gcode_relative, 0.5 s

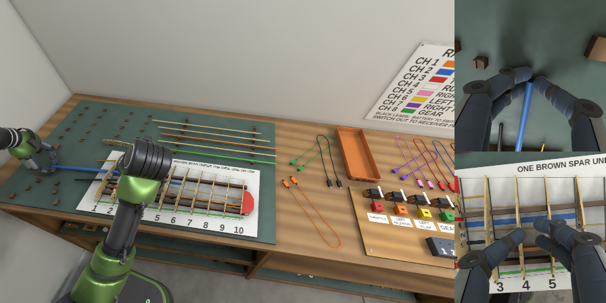R 473 -166 103, 37 7 -93, 19 -98 0, 9, tips 0 -14 146, 12 12 147, -12 13 147. L 415 230 31, 2 -9 -100, 97 26 -1, 5, tips 0 13 146, 12 -7 146, -12 -12 147. Base. Camera 225 -468 650, 59 17 -79, 33 -94 4

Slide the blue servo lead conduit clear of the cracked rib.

T1 G91 G1 X0.0 Y0.0 Z0.0 A0.0 B0.0 C0.0 S9.2
T2 G91 G1 X0.0 Y0.0 Z0.0 A0.0 B0.0 C0.0 S12.6
T2 M100 (thumb) 0.0 4.0 0.1
T2 M100 (index) 0.0 -6.3 1.1
T2 M100 (middle) 0.0 -5.0 -0.8
